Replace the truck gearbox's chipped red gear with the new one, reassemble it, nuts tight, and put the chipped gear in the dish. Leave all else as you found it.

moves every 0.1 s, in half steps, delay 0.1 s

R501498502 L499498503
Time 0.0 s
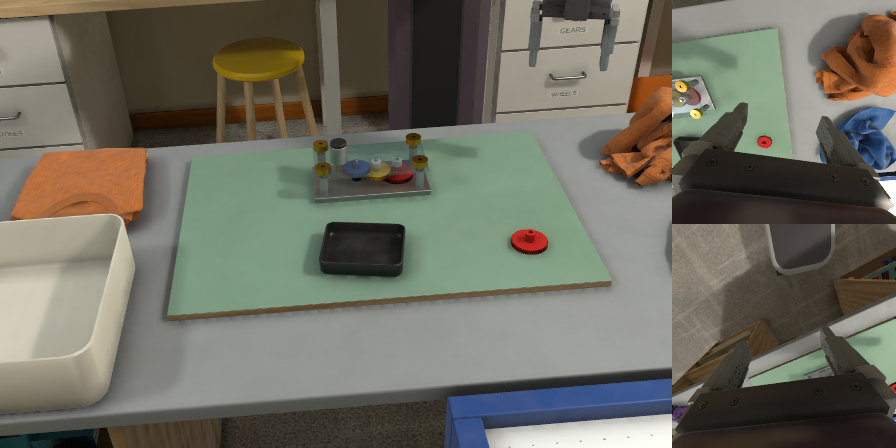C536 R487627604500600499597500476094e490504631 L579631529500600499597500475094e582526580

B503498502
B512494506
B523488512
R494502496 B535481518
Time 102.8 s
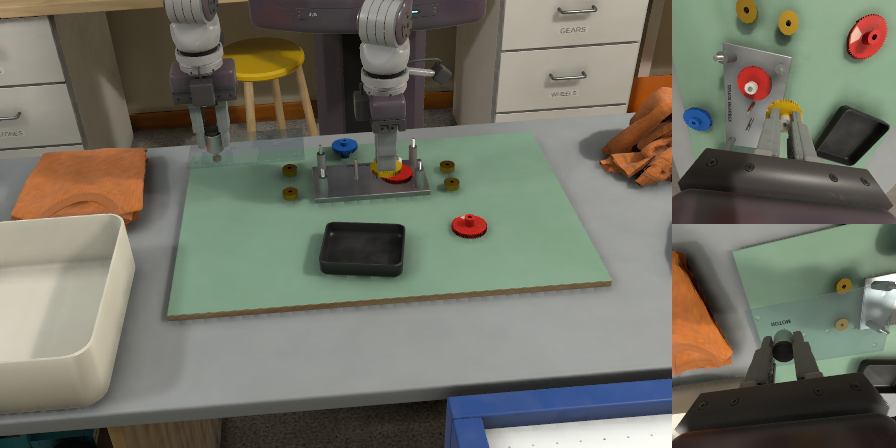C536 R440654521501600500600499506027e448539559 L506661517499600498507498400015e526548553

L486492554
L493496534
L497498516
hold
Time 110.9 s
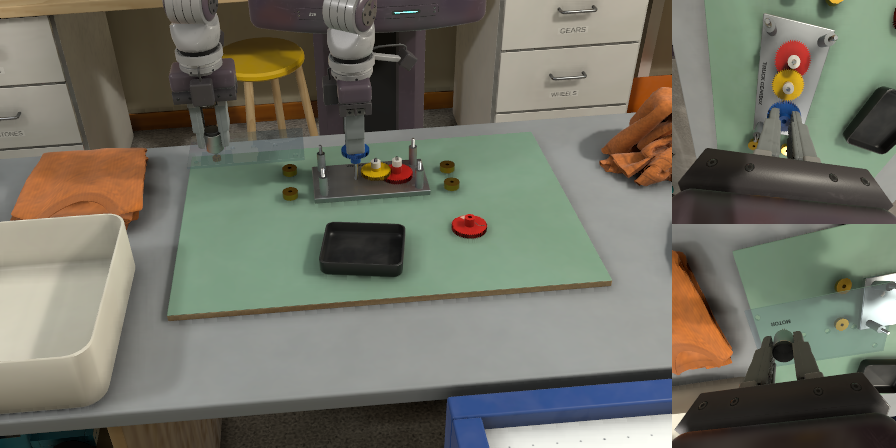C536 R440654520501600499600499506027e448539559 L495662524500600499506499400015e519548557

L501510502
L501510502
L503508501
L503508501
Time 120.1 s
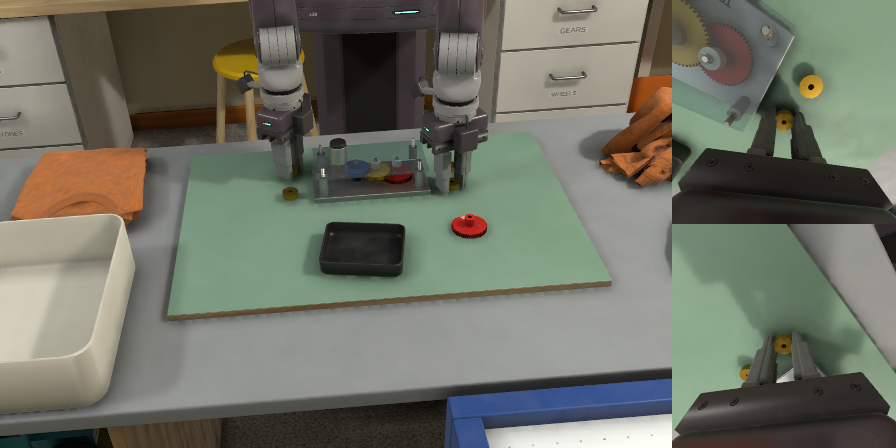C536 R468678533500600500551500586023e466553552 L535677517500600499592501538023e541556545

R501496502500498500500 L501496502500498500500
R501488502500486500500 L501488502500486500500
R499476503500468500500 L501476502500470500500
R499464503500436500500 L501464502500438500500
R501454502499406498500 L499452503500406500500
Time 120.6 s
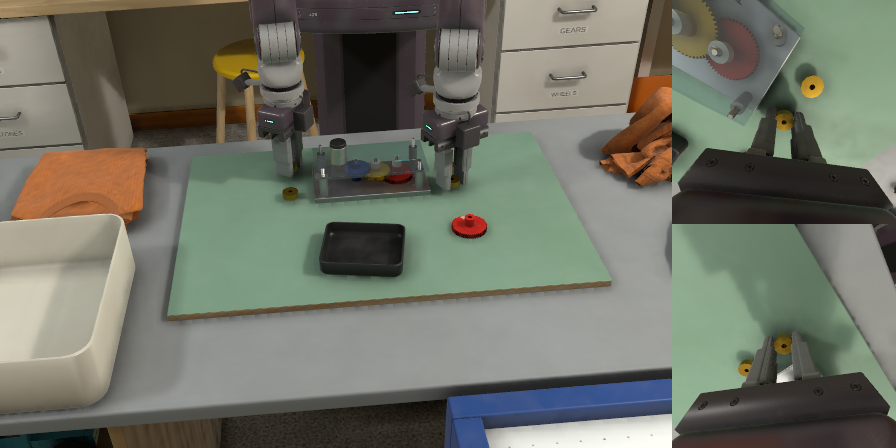C536 R468674533500600500535500594023e466549554 L535674517500600499585501553023e541552547

R509446501500392500500 L492444501500392500500
R519446499500392500500 L482444502502392499500
R536460500500390500500 L466458500502390499500
R551478498500392500500 L453478500500390500500
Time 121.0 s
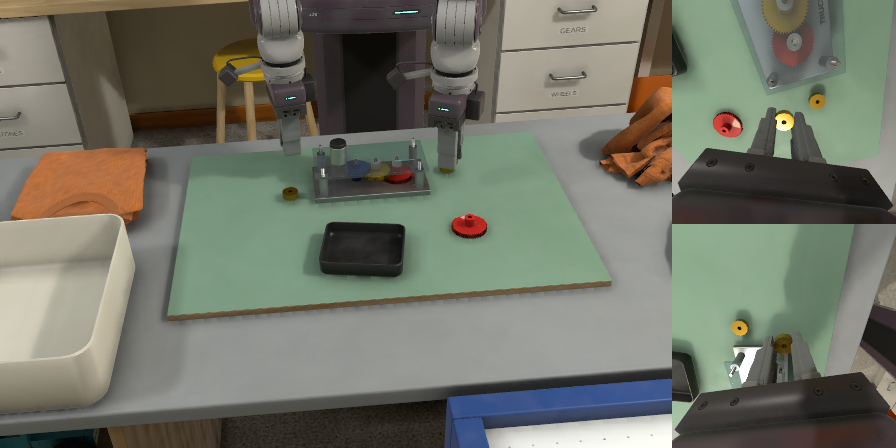C536 R471664533500600500458500591023e468541560 L532663518500600499522501598023e539545552

R550488497500390500500 L450490497500388500500
R539494496499390498500 L459496498499388503500
R525498499501390497500 L473498501499390503500
R518498502499396498500 L484498502500396500500
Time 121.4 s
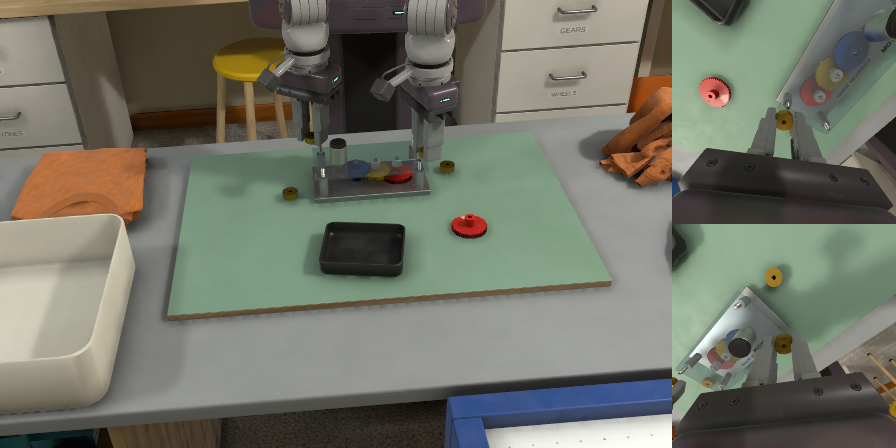C536 R481662532500600500405500531023e473541561 L523661517499600499443500582023e535545553

R509498501499436498500 L492500503500434500500
R503498501500478500500
L500498500
L500498500500500500500
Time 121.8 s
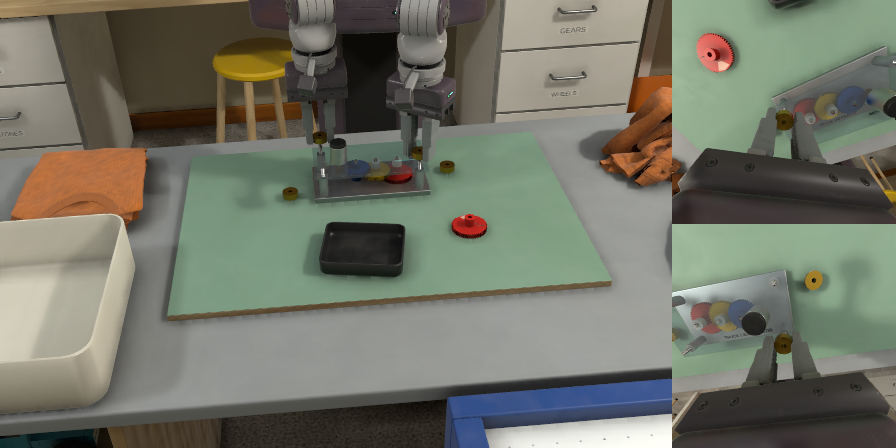C536 R482662532500600500400500492023e474541561 L521661517499600499416500554023e534545553

hold
R499502503 L501500502
R499506503 L500504500
R501508502 L500508500
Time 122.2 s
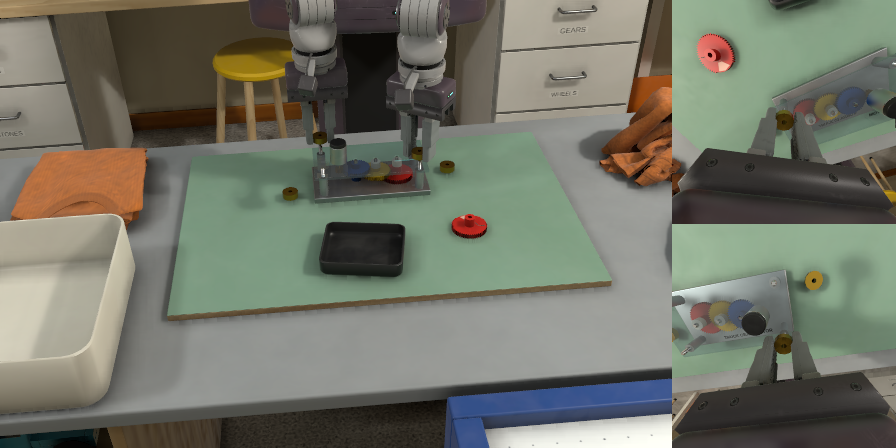C536 R482662532500600500400500493023e474542561 L521661517499600500416500554023e534546552

R501510502 L500510500
R499510503 L501510502
R499508503 L501508502
hold
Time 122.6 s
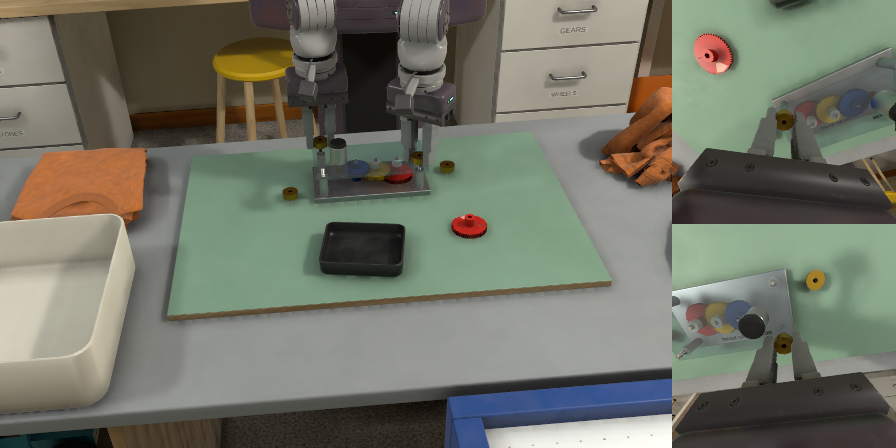C536 R482664532500600500400500493023e474543559 L521664517499600500416500554023e534547551

hold
R500498500500508500500 L500498500500508500500
R500498500500550500500 L500498500500550500500
R500498500500594500500 L500498500500594500500
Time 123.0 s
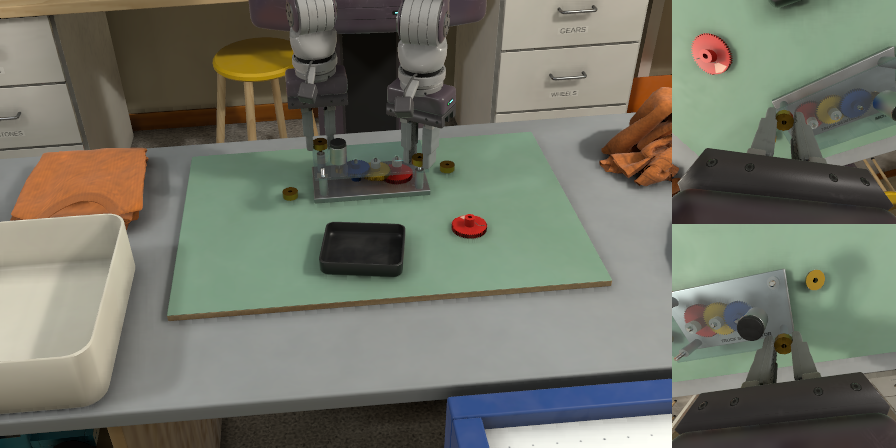C536 R482665532500600500400500499023e474543559 L521664517499600500420500559023e534548551

R500498500500616500500 L500498500500616500500
R500498500498620501500 L500498500500620500500
R500498500498620501500 L500498500500622500500
R498498501500620500500 L500498500500620500500
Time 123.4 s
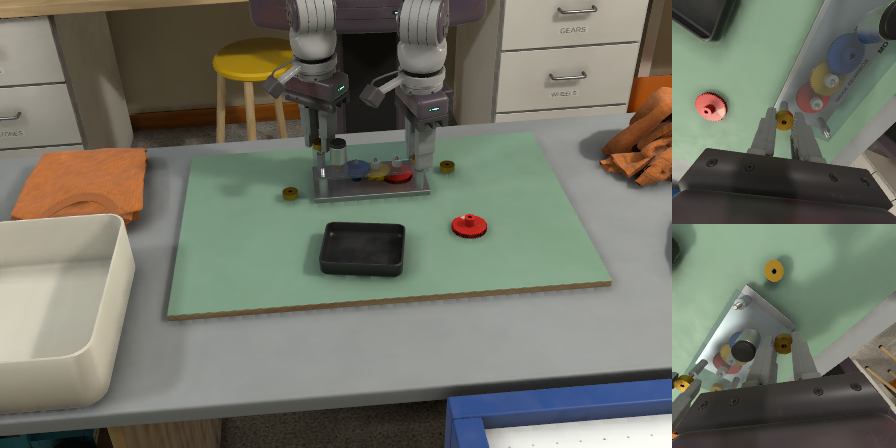C536 R482665532500600499433501575023e474543559 L521664517500600500491500600023e534548551

R499498503500620500500 L500498500500620500500
R499498503500622500500 L500498500500622500500
R499498503500620500500 L500498500500620500500
R499498503501622502500 L500498500500622500500
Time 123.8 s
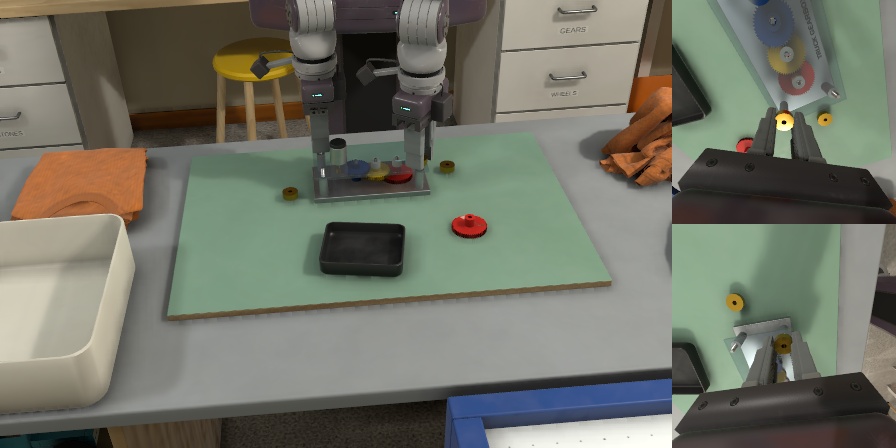C536 R482665532501600499517501599023e474543559 L521664517500600500572500569023e534548551

R499498503500622500500 L500498500498622501500
R499498503500618500500 L500498500498618501500
R499498503500620500500 L500498500500622500500
R499498503500620500500 L500498500500622500500
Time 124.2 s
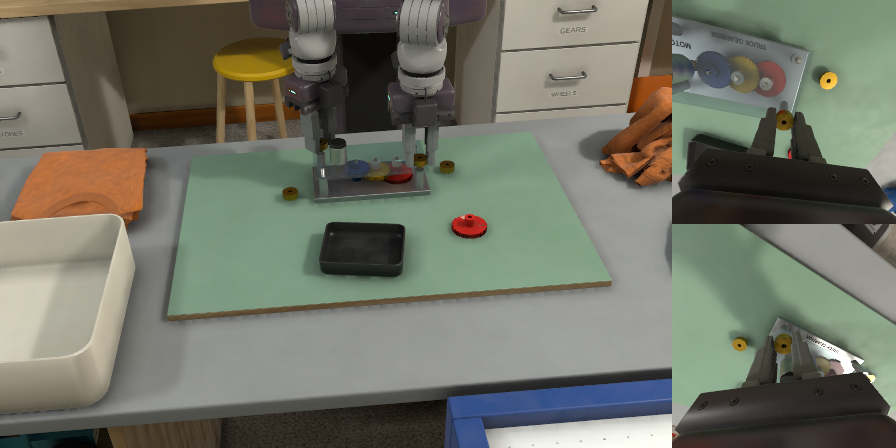C536 R482665532500600499587500549023e474543559 L521664517500600499599500487023e534548551

R499498503502622499500 L500498500498620501500
R499498503500622500500 L500498500498622501500
R499498503500622500500 L500498500500622500500
R501498502500622500500 L500498500500620500500
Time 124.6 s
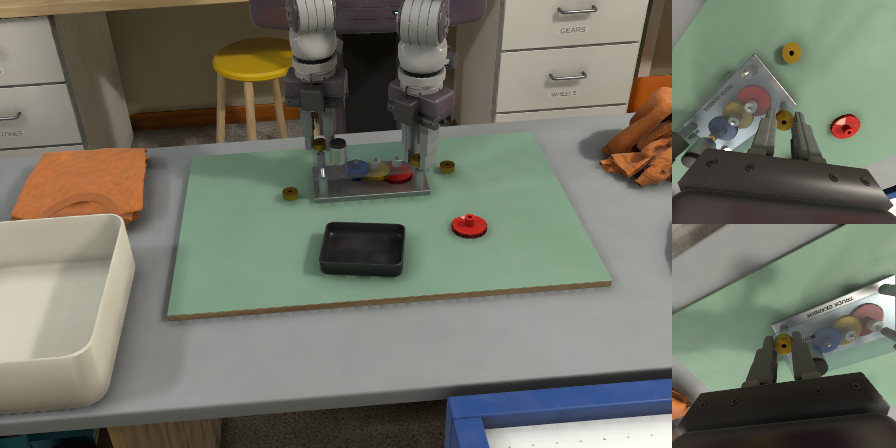C536 R482665532500600499592499462023e474543559 L521664517499600499551500414023e534548551

R501498502500620500500 L500498500498618501500
R501498502500620500500 L500498500498622501500
R501498502500618500500 L500498500500620500500
R501498502500620500500 L500498500498620501500
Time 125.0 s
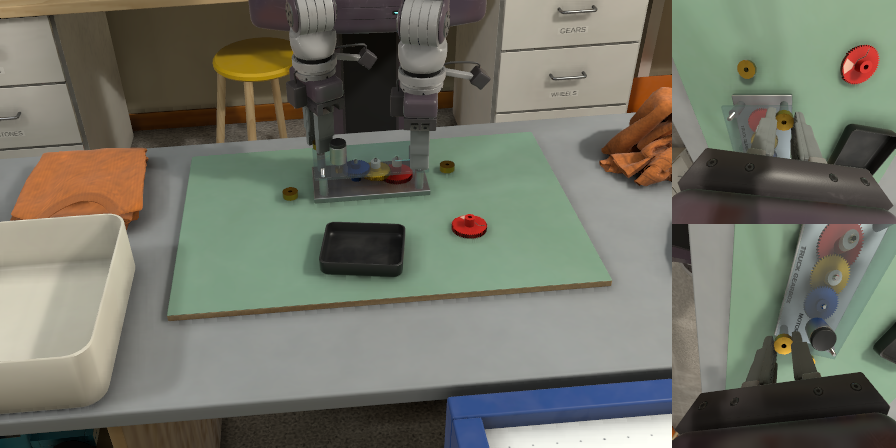C536 R482665532500600499528499404023e474543559 L521664517499600500465499406023e534548551

R501498502500622500500 L500498500498620501500
R501498502500622500500 L500498500498620501500
R501498502500620500500 L500498500498622501500
R501500502500612500510 L500498500500614500510
